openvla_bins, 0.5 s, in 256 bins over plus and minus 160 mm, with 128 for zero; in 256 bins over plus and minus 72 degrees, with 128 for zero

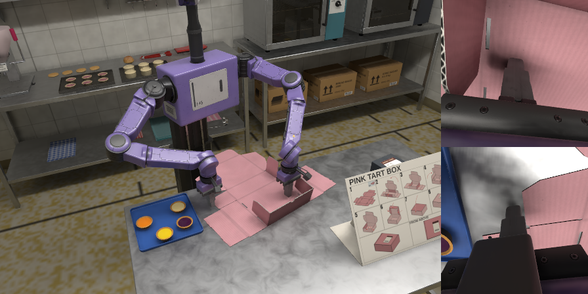R -38 233 1460, 7 84 53, 81 -36 46, 0. L 287 196 1491, 7 84 53, -82 35 -45, 0. Base. Camera 1838, -7 -84 -54

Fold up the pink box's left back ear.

130 133 132 128 128 128 0 128 128 128 128 128 128 0 128 128 128
